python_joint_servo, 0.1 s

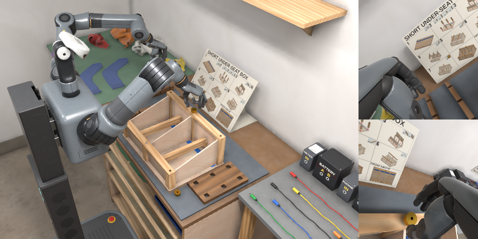R joints 137 50 -127 120 89 -63 117, 565 -94 234, -2 0 -100, 86 -52 -1, 38, tips 17 19 124, 26 74 124, 6 74 124, -13 40 66. L joints 121 89 -116 97 -83 51 -149, 600 277 274, 0 -1 -100, -100 -2 0, 54, tips 17 13 122, 24 -58 126, 6 -57 124, -12 -33 68. Torso joints 648. Base. Camera -204 -1165 1196, 42 66 -62, 84 -54 1
right.servo_j([2.400, 0.880, -2.224, 2.096, 1.548, -1.092, 2.046])
right.gripper.move(0.038)
right.move_thumb(0.017, 0.019, 0.124)
right.move_index(0.026, 0.074, 0.124)
right.move_middle(0.006, 0.074, 0.124)
right.move_ring(-0.013, 0.040, 0.066)
left.servo_j([2.104, 1.550, -2.031, 1.696, -1.446, 0.899, -2.593])
left.gripper.move(0.054)
left.move_thumb(0.017, 0.013, 0.122)
left.move_index(0.024, -0.058, 0.126)
left.move_middle(0.006, -0.057, 0.124)
left.move_ring(-0.012, -0.033, 0.068)
torso.move(0.648)
base.move(0.000, 0.000, 0.000)

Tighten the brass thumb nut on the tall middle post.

right.servo_j([2.308, 1.101, -2.195, 2.192, 1.305, -0.899, 1.672])
right.move_index(0.026, 0.073, 0.124)
left.servo_j([2.104, 1.552, -2.031, 1.697, -1.447, 0.899, -2.594])
left.move_index(0.024, -0.057, 0.126)
left.move_middle(0.006, -0.058, 0.124)
left.move_ring(-0.013, -0.034, 0.068)
